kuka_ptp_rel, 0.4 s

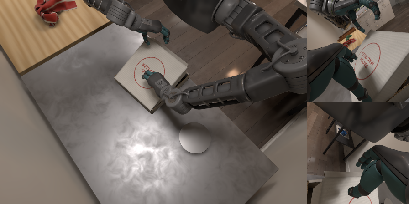R joints 59 36 -65 131 -67 78 119, 220 -1 1015, -10 22 -97, -84 51 20, 61, tips 15 10 125, 21 85 125, 4 86 125, -13 88 122. L joints -42 133 14 125 9 36 62, 352 145 958, -7 -30 -95, 11 95 -30, 96, tips 15 12 123, 21 -106 124, 4 -106 125, -13 -107 122. Torso joints 334. Base. Camera 649 450 1782, -26 -29 -92, -74 67 0

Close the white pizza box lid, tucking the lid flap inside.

R: PTP_REL {A1 7.71, A2 -12.30, A3 -5.10, A4 -2.63, A5 -2.57, A6 7.45, A7 0.72}
R: GRIP(65.1)
L: PTP_REL {A1 -4.94, A2 6.75, A3 4.84, A4 -5.69, A5 -0.93, A6 -4.71, A7 7.19}
SET_torso({t1 -0.9})
